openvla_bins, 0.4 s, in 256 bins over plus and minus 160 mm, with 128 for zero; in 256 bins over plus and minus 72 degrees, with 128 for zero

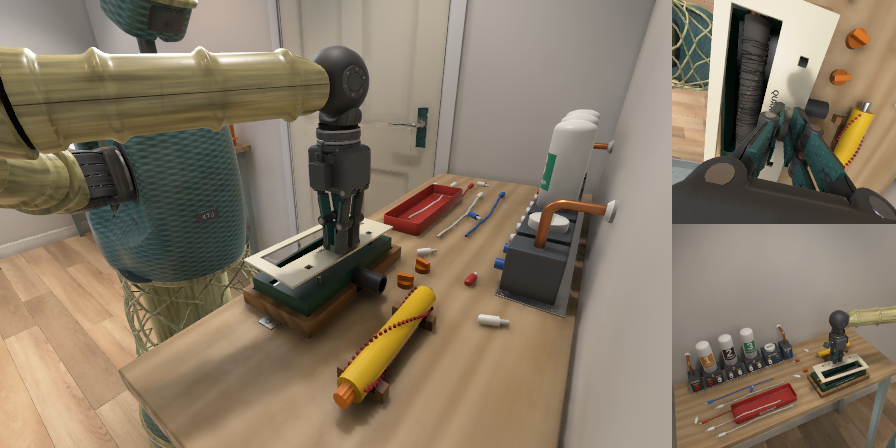R 9 21 525, 3 91 41, 74 25 -62, 11. Camera 335, -3 -91 -41

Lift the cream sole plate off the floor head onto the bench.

92 140 88 129 154 139 1
